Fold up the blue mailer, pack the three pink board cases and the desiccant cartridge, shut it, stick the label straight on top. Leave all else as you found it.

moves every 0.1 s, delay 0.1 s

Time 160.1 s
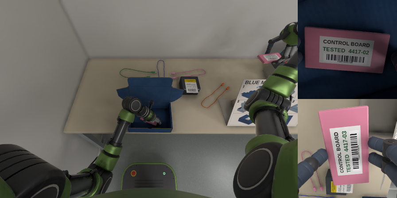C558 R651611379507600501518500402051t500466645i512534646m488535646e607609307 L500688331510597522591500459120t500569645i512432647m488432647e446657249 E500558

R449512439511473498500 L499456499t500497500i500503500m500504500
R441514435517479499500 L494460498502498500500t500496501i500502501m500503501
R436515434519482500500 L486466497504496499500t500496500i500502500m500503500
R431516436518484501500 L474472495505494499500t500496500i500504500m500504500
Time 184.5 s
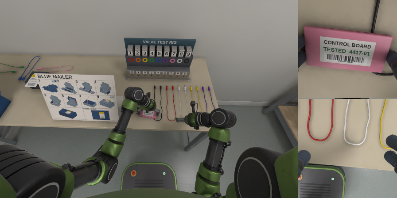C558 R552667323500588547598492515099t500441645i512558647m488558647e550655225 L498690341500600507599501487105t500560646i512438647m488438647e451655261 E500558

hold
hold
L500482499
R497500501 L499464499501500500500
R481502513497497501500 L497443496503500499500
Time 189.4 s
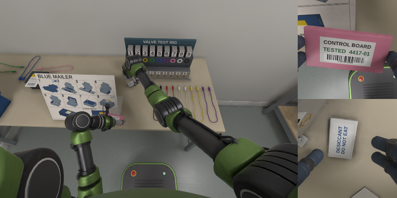C558 R469681400505600505572500430063t500459645i512539646m488540647e520622309 L450669320500588547599508485105t500560646i512438647m488438647e450654220 E500558

R493525503
R493530503
R495525501
R499515499
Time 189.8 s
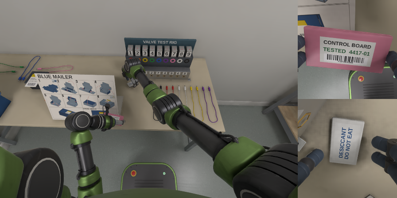C558 R467688401505600505572500430063t500459645i512539646m488540647e518617311 L450669320500588547599508485105t500560646i512438647m488438647e450654220 E500558

R500508498
hold
R501500499t500504500i500496500m500496500
Rt500512500i500488500m500488500
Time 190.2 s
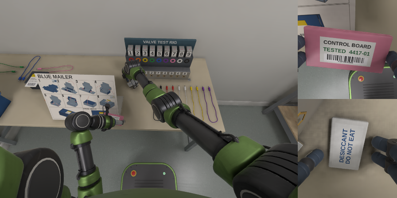C558 R467690401505600505572500430062t500460645i512539647m488540647e518616312 L450669321500588547599508485105t500560646i512438647m488438647e450654220 E500558

Rt500512500i500488500
Rt500510500i500489500m500488500
Rt500502500i500499500m500495500
Rt500499500m500495500
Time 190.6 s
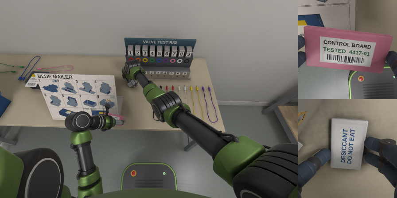C558 R467690401505600505572500430043t500469646i512531647m488529647e518616312 L450669321500588547599508485105t500560646i512438647m488438647e450654220 E500558

Rt500505499i500496499m500499500
Rt500510497i500491498m500496499
Rt500513497i500489498m500494499
hold
Ri500488498m500493499
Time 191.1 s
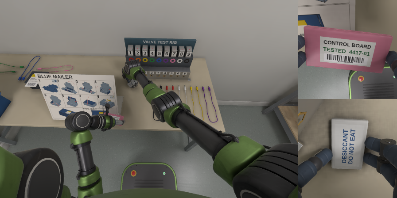C558 R467690401505600505572500430040t500472645i512531647m488528646e518616312 L450669321500588547599508485105t500560646i512438647m488438647e450654220 E500558

hold
hold
R504483495
R510469490500499500500
R525465475500496498500
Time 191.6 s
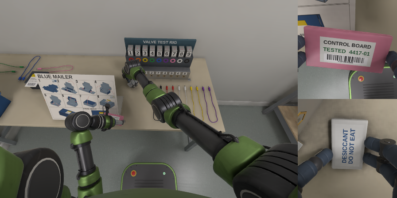C558 R468687400505600505572500431040t500472645i512530647m488527647e519619310 L450669320500588547599508485105t500560646i512438647m488438647e450654220 E500558

R541472460500492496500
R553481448500489495500
R559486443501487495500
R561488441501485495500
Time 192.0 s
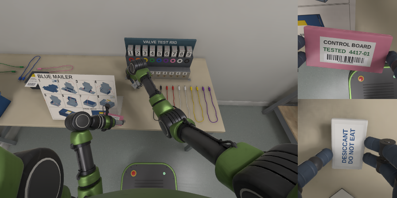C558 R481680388508599507578498438040t500472645i512530647m488527647e529636297 L450669320500588547599508485105t500560646i512438647m488438647e450654220 E500558

R561490441502484495500
R561490441502482495500
R561490441503481496500
R561490441505481496500
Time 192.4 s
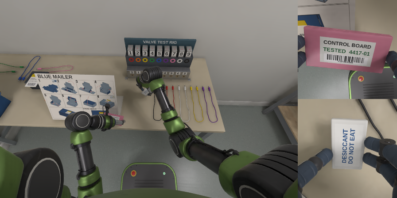C558 R499677370511599511588495452040t500472645i512530647m488527647e540649280 L450669321500588547599508485105t500560646i512438647m488438647e450654220 E500558

R561490441506480497500
R561490441507479497500
R561490441508479497500
R561490441510478497500
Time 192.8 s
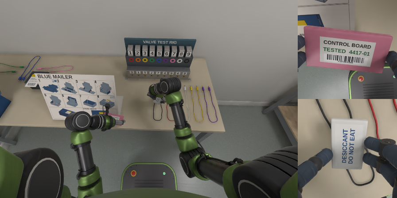C558 R518673353510597521596496472040t500472645i512530647m488527647e550655261 L450669321500588547599508485105t500560646i512438647m488438647e450654221 E500558

R561491441511478497500
R560491440512477497500
R561491440513477497500
R561491440514476497500
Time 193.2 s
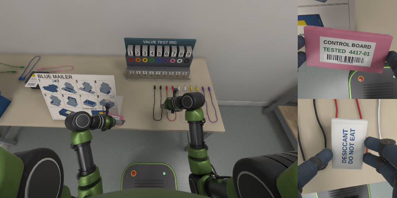C558 R537671336506593536600495495040t500472645i512530647m488527647e555657238 L450669321500588547599508485105t500560646i512438647m488438647e450654221 E500558

R557491444514477497500
R541493458511483497500
R523495476507490498500
R509498490
